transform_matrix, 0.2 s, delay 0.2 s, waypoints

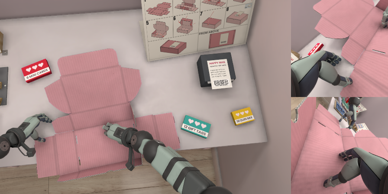R 565 -30 812, 1 2 -100, 49 87 2, 81, tips 13 -8 103, 17 86 105, 3 93 104, -10 86 102. L 605 234 823, -12 -28 -95, -98 20 6, 60, tips 13 -3 105, 18 -76 106, 3 -76 105, -10 -76 102. Base. Camera 453 -122 1785, 26 -2 -97, -6 -100 1
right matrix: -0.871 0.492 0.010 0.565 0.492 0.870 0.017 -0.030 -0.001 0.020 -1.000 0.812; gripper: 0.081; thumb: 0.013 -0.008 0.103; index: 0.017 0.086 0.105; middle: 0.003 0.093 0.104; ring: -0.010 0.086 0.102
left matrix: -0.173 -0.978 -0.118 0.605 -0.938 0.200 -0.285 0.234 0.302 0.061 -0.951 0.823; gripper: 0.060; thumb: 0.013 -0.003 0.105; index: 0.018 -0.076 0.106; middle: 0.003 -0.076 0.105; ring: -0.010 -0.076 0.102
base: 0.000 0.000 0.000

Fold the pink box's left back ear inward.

right matrix: -0.871 0.492 -0.006 0.562 0.492 0.871 0.006 -0.032 0.008 0.002 -1.000 0.799; gripper: 0.070; thumb: 0.013 -0.002 0.105; index: 0.018 0.085 0.105; middle: 0.004 0.087 0.106
left matrix: -0.188 -0.975 -0.116 0.602 -0.937 0.214 -0.278 0.208 0.296 0.056 -0.954 0.813; thumb: 0.013 -0.002 0.105
